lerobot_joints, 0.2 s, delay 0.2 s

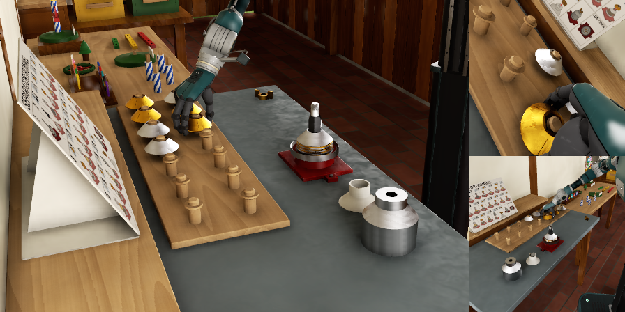R joints 21 71 -57 86 42 -21 39, 486 -429 34, 3 -2 -100, 100 -1 3, 73, tips 15 3 124, 24 92 125, 6 91 125, -10 41 64, -21 40 57. Torso joints 824. Base. Camera 1467 656 615, -65 -63 -42, -68 73 -4
{"j1.pos": 21.2, "j2.pos": 71.3, "j3.pos": -56.7, "j4.pos": 86.3, "j5.pos": 41.9, "j6.pos": -21.0, "j7.pos": 39.1, "grip.pos": 76, "thumb_x.pos": 14.8, "thumb_y.pos": 3.4, "thumb_z.pos": 124.1, "index_x.pos": 23.8, "index_y.pos": 91.7, "index_z.pos": 125.3, "middle_x.pos": 5.9, "middle_y.pos": 90.7, "middle_z.pos": 125.1, "ring_x.pos": -9.7, "ring_y.pos": 40.6, "ring_z.pos": 63.6, "little_x.pos": -21.0, "little_y.pos": 39.7, "little_z.pos": 57.3, "t1.pos": 823.6, "forward.pos": 0.0, "left.pos": 0.0, "turn_left.pos": 0.0}

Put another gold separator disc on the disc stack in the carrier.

{"j1.pos": 21.9, "j2.pos": 76.7, "j3.pos": -54.8, "j4.pos": 93.8, "j5.pos": 43.3, "j6.pos": -24.9, "j7.pos": 41.5, "grip.pos": 72, "thumb_x.pos": 14.9, "thumb_y.pos": 5.0, "thumb_z.pos": 124.3, "index_x.pos": 23.7, "index_y.pos": 90.1, "index_z.pos": 125.5, "middle_x.pos": 5.9, "middle_y.pos": 90.0, "middle_z.pos": 125.1, "ring_x.pos": -9.8, "ring_y.pos": 40.6, "ring_z.pos": 63.9, "little_x.pos": -21.0, "little_y.pos": 39.4, "little_z.pos": 57.5, "t1.pos": 823.7, "forward.pos": 0.1, "left.pos": 0.1, "turn_left.pos": 0.0}
